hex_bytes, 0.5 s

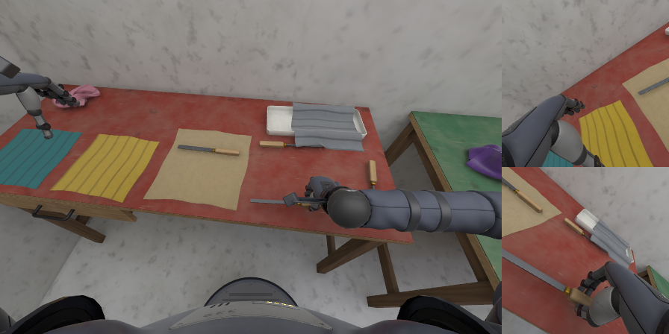R 175 540 262, 0 100 0, 11 0 99, 17, tips 15 29 124, 24 59 126, 6 61 125, -10 42 56, -22 42 51. L -463 328 387, 0 100 0, 2 0 -100, 96, tips 15 12 123, 21 -106 124, 4 -106 125, -13 -107 122, -28 -104 102. Base. Head 0 54. Camera 1407, 0 81 58, 100 0 0

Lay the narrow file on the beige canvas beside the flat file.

C25A4B7B580480082FFAE800800800800800800800800800800800800800800800800800800800800800000800800800800800800800800800800800800800800800800800800800800
